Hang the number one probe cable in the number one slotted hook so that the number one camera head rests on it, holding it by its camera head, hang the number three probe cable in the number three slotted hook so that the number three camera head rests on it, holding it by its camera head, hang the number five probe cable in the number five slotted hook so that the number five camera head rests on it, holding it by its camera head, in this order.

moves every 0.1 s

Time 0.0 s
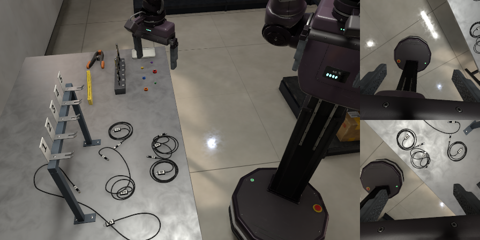C546 R482627433500600500412500548110e562540429 L576594371500600500412500548110e659536393

R502499501 L502499501
R502501501 L502501501
R502506500e498508500 L502507500e498508499
R501512500e498515500 L502513500e498515500
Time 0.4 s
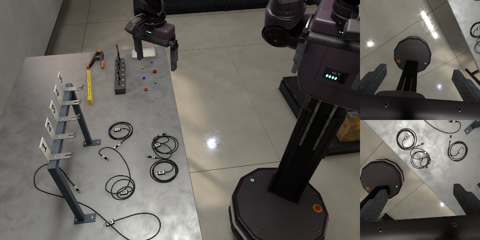C546 R482628433500600500413500548110e562541429 L576596371500600500413500548110e659537392

R501518500e498520500 L502519500e497520499
R501523501e497521498 L501524501e498521497
R502524501e497522498 L502524501e498521497
R502521501e498521499 L502521501e498521498
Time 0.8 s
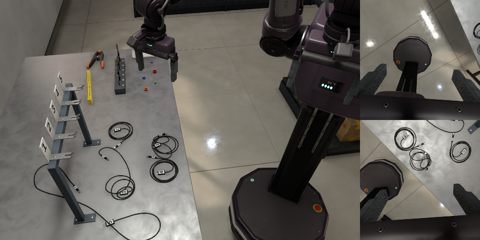C546 R481638433500600500412500548110e561550429 L576606371500600500412500548110e659546392

R502519500e498521500 L502520501e498521499
R502519500e498521500 L502520501e498521500
R502519501e498521500 L502519500e497521500
R502518501e498520500 L502519500e497521500
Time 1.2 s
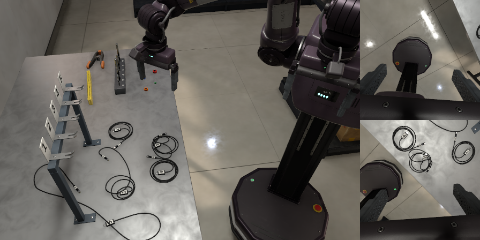C546 R482648433500600500412500548110e561559429 L576616371500600500412500548110e659555392

R502518500e499520500 L502518501e498520500
R501518500e498520500 L502518501e498520500
R502519501e498520500 L502519500e498520499
R502518501e498520500 L502519500e497520500
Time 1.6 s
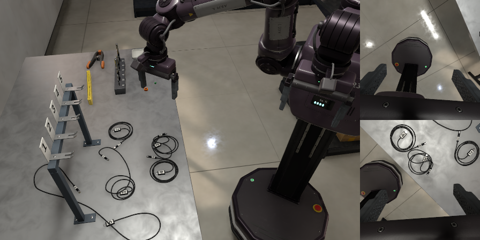C546 R482657433500600500412500548110e561568429 L576625371500600500413500548110e659563392

R501516500e499520501 L502517501e497520501
R501512500e500519503 L501512501e497520504
R502506501e500512502 L501506501e497513504
hold
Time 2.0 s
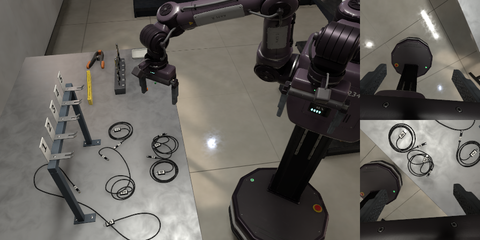C546 R482662433500600500412500548110e562575429 L576629372500600500413500549110e659571393

hold
hold
L502501500
R501500500500500500460
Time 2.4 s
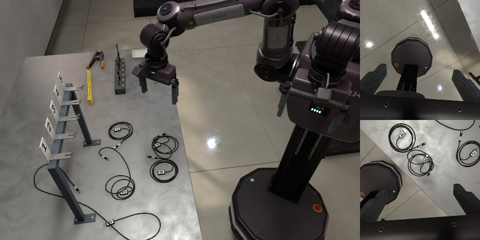C546 R482662433500600500412500548110e562575429 L576629371500600500413500548110e659571393

R496506498501495500460
R489515496504488499460
R483521494506484498500
R481523492506483498500
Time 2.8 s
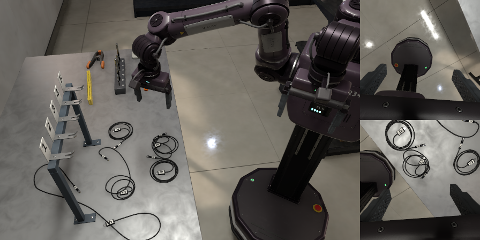C546 R476669431502600507405500531091e555579425 L576629372500600500413500548110e659571393

R482523492505483499460
R483521494505483499460
R484521494506483500460
R483521493506483500471
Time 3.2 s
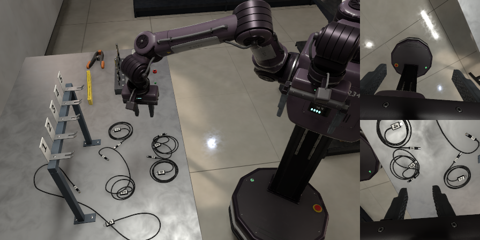C546 R468678428502599515400500509041e546587417 L576629372500600500413500548110e659571393

R482522492506483500500
R481522493506483501500
R481521493506482502500
R481520493506482502500
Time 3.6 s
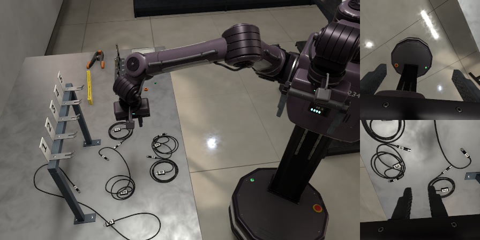C546 R458689424495597525402501478026e540598410 L576629371500600500413500548110e659571393

R481520493506483502500
R481520493505483503500
R480520493505483503500
R480519494505483503500
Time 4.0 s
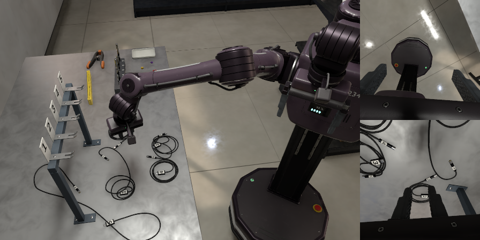C546 R449699421485594531411501454026e536609403 L576629372500600500413500548110e660571393

R480519494505483504500
R480519493505483505500
R480519492505482505500
R480519493504482504500
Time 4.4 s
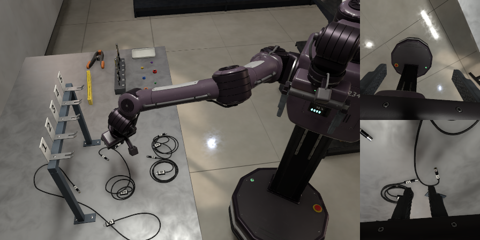C546 R439708417471590532427500432026e535620399 L576629371500600500413500548110e660571393

R479518493504483505500
R478518494504483506500
R485513494502487504500
R495505498
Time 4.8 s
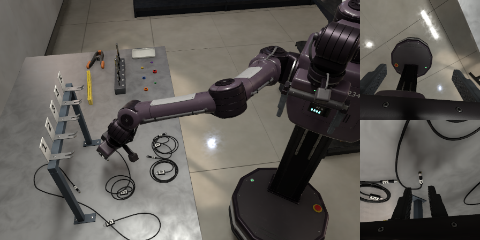C546 R431715415460587528443500418026e533630397 L576629371500600500413500548110e660571393

R501499500500499501500
hold
hold
R501499501
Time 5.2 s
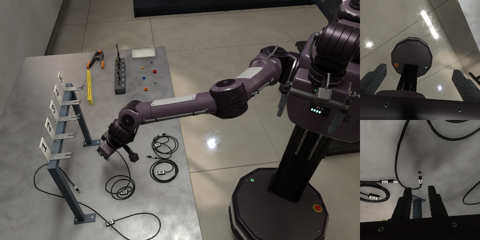C546 R431715415459587528443500418026e534631396 L576629372500600500413500548110e660571393

R501499501
R502498502
hold
hold
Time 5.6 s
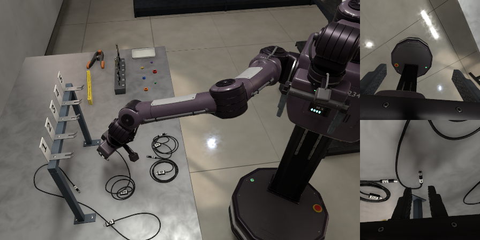C546 R431715415459587528443500418026e534630396 L576629372500600500413500548110e659571393

hold
hold
R494515504
R487530508500501500500
R487529509
